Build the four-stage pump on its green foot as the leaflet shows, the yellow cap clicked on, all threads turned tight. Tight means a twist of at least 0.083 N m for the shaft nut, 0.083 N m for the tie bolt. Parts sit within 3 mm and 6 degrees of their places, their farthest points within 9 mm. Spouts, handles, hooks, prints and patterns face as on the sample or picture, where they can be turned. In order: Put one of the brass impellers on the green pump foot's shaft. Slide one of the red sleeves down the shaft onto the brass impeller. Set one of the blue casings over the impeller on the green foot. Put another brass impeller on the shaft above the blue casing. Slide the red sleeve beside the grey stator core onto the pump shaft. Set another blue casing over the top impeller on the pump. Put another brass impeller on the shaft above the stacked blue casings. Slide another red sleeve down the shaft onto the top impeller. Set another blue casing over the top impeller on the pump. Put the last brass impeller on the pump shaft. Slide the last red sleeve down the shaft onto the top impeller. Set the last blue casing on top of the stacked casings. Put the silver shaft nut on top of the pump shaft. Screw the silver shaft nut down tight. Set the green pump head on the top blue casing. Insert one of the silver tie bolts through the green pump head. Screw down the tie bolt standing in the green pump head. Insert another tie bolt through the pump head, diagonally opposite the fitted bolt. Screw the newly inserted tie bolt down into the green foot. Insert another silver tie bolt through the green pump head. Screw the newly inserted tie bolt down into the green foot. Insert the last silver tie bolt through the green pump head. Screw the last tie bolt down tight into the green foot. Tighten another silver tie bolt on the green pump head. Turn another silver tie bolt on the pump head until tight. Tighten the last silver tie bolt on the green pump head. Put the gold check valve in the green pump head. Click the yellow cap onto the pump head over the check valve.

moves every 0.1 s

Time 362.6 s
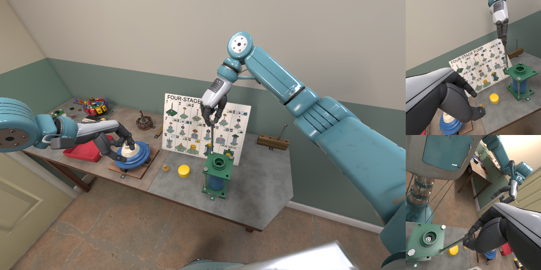C546 R506584347500600500421500438003t516534624i516560625m507545562e568559316 L445587316533594492478500403015t515474625i515432626m507456574e372556245

hold
R500500499
R500500499
R499499499
R499499499
hold
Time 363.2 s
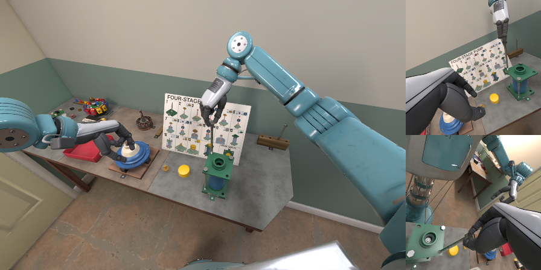C546 R506584346500600500422500438003t516534624i516560625m507545562e568559316 L445587316533594492478500403015t515474625i515432626m507456574e372556245

hold
hold
R500501500
R500502500
R500503500t501511496i502488496
R500504500
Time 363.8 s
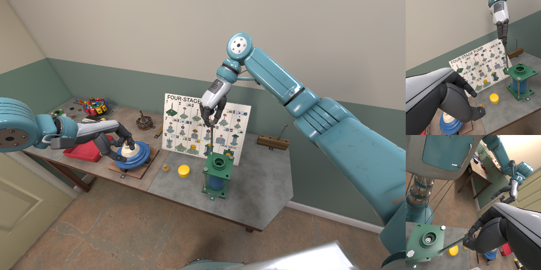C546 R506584346500600500421500438003t516534624i516560625m507545562e568559316 L445587316533594492478500403015t515474625i515432626m507456574e372556245

R500503500
hold
hold
hold
hold
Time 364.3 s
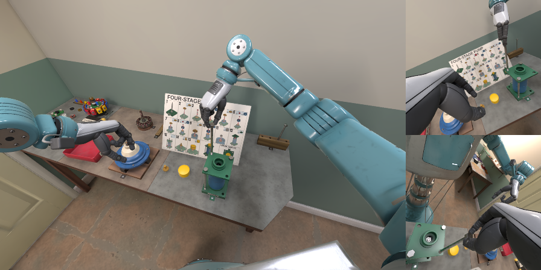C546 R506585346500600500421500438003t516534624i516560625m507545562e568560316 L445587316533594492478500403015t515474625i515432626m507456574e372556245

hold
R501506500
R501513500500500501500
R501521500
R501527500499500501500
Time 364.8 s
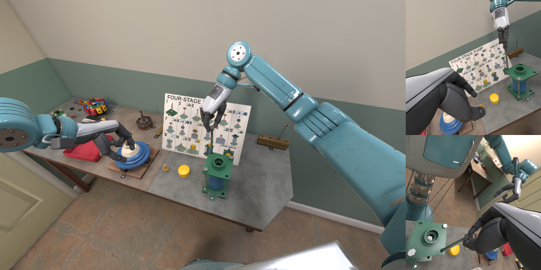C546 R506590346499600500422499438003t516534624i516560625m507545562e569562315 L445587316533594492478500403015t515474625i515432626m507456574e372556245

R501531501499500501500t500512497
R502533501500500502500
R502533501
R502533500500500501500
R501532500499500501500
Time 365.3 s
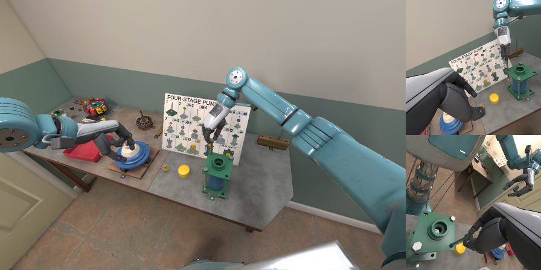C546 R507607346497600499422497438003t516534624i516560625m507545562e570570312 L445587316533594492478500403015t515474625i515432626m507456574e372556245

R501530500
R501526500500500501500
R501522500
R501517500500500501500e501504498
R501511501500500501500
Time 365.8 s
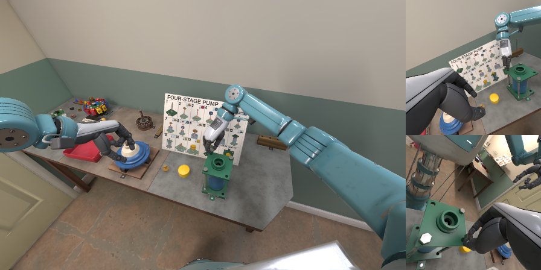C546 R507621346495600498422495438003t516534624i516560625m507545562e569575310 L445587316533594492478500403015t515474625i515432626m507456574e372556245

R501505501
hold
R500500500
hold
hold
